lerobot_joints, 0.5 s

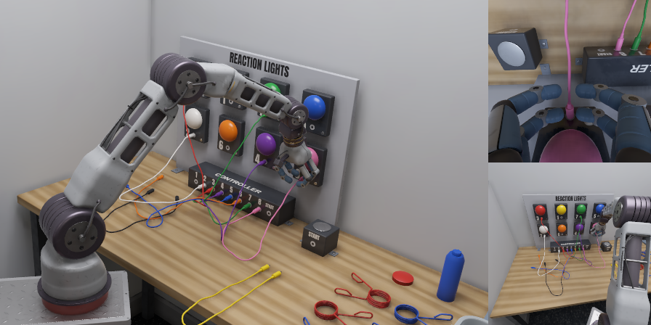R joints 70 34 82 7 47 -111, 579 -650 169, 19 -26 -95, 80 61 0, 16, tips 18 -17 130, 18 15 130, -18 16 130, -18 -16 130. Torso joints 301. Base. Camera -925 -73 893, 89 -24 -39, -23 -97 8
{"j1.pos": 69.6, "j2.pos": 33.6, "j3.pos": 81.9, "j4.pos": 6.9, "j5.pos": 46.9, "j6.pos": -110.8, "grip.pos": 13, "thumb_x.pos": 18.4, "thumb_y.pos": -17.2, "thumb_z.pos": 130.4, "index_x.pos": 18.4, "index_y.pos": 15.3, "index_z.pos": 130.0, "middle_x.pos": -18.4, "middle_y.pos": 16.1, "middle_z.pos": 130.0, "ring_x.pos": -18.4, "ring_y.pos": -16.1, "ring_z.pos": 130.0, "t1.pos": 300.7, "forward.pos": 0.0, "left.pos": 0.0, "turn_left.pos": 0.0}

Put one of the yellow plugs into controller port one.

{"j1.pos": 72.8, "j2.pos": 21.8, "j3.pos": 99.2, "j4.pos": 5.8, "j5.pos": 46.6, "j6.pos": -112.7, "grip.pos": 18, "thumb_x.pos": 18.4, "thumb_y.pos": -19.4, "thumb_z.pos": 130.6, "index_x.pos": 18.4, "index_y.pos": 19.6, "index_z.pos": 130.4, "middle_x.pos": -18.4, "middle_y.pos": 19.9, "middle_z.pos": 130.9, "ring_x.pos": -18.4, "ring_y.pos": -19.2, "ring_z.pos": 130.4, "t1.pos": 300.7, "forward.pos": -0.1, "left.pos": 0.1, "turn_left.pos": 0.0}
